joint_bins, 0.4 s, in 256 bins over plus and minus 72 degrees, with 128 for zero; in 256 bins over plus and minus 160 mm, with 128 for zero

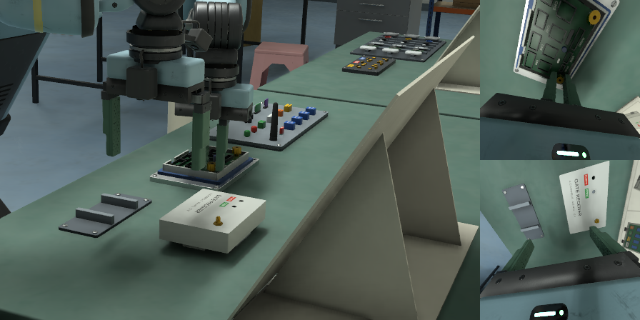R joints 133 39 -96 78 -82 92 -54, 610 -268 114, 1 0 -100, 100 5 1, 109. L joints 134 -4 -114 62 -67 74 165, 578 -43 37, 1 -1 -100, 97 26 0, 14. Torso joints 325. Base. Camera 1104 -1095 412, -39 87 -30, 90 43 5

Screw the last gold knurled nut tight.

128 128 128 128 128 128 128 254 127 128 130 128 126 129 108 0 128 128 128 128
